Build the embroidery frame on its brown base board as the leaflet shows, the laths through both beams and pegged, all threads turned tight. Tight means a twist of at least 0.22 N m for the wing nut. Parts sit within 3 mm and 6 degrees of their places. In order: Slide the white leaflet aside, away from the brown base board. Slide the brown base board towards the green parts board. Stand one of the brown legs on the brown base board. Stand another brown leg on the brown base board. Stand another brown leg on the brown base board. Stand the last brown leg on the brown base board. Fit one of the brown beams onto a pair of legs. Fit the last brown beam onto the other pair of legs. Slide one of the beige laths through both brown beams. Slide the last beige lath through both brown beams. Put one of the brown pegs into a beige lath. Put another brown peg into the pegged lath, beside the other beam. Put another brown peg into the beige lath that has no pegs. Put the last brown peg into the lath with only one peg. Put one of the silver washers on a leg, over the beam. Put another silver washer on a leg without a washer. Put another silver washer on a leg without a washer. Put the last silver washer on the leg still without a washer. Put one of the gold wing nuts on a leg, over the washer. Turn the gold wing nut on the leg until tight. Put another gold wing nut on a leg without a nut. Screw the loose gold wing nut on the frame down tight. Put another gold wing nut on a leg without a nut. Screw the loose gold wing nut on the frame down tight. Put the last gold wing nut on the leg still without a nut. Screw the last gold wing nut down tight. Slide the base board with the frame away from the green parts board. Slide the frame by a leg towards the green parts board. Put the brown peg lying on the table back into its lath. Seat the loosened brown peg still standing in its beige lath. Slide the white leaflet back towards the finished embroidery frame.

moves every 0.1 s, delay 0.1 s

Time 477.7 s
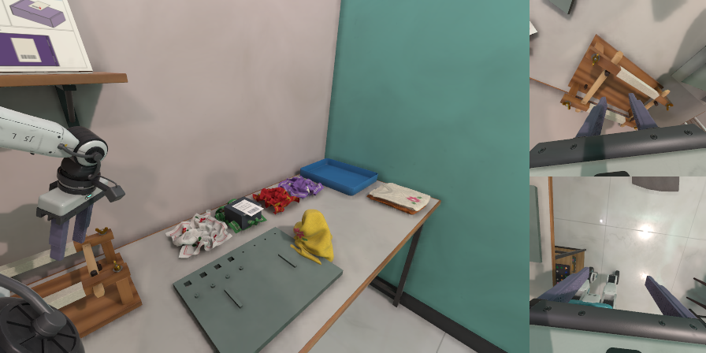C524 R590552259500600500566500425128e599497185 L387595363459591499496497400050e401500298 E549524

L494496490501494501500
hold
hold
hold
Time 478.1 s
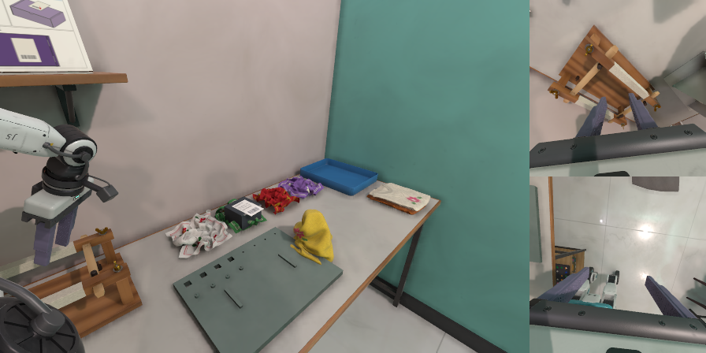C524 R590552259500600500566500425128e599497185 L384593358457590497507500400050e400498294 E549524

Le495506499
Le487515496
Le482522494
Le481526495
